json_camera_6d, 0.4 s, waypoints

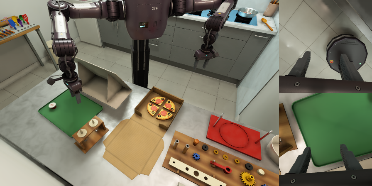R -349 27 798, -8 76 64, -69 -51 52, 58. L 408 -177 985, -1 68 73, -98 14 -15, 60. Base. Camera 750, 0 -68 -73
{"right": {"position": [-0.349, 0.027, 0.798], "rotation": [-0.718, 0.400, -0.569, -0.691, -0.507, 0.515], "gripper": 0.058}, "left": {"position": [0.408, -0.177, 0.985], "rotation": [0.204, 0.719, -0.664, -0.979, 0.144, -0.145], "gripper": 0.060}, "base": [0.000, 0.000, 0.000]}

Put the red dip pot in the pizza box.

{"right": {"position": [-0.486, 0.016, 0.844], "rotation": [-0.595, 0.442, -0.671, -0.796, -0.439, 0.417], "gripper": 0.058}, "left": {"position": [0.407, -0.178, 0.985], "rotation": [0.204, 0.718, -0.665, -0.979, 0.144, -0.145], "gripper": 0.060}, "base": [0.000, 0.000, 0.000]}
